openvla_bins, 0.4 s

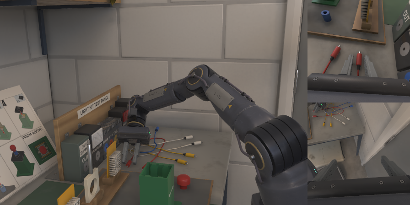R 573 -141 1039, -48 66 58, 47 -36 80, 110. L -83 197 1101, -12 82 -55, -98 -2 18, 26. Base. Camera 1318, -2 -96 -27

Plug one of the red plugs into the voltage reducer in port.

128 128 128 128 128 128 255 128 128 128 128 128 128 0 128 128 128
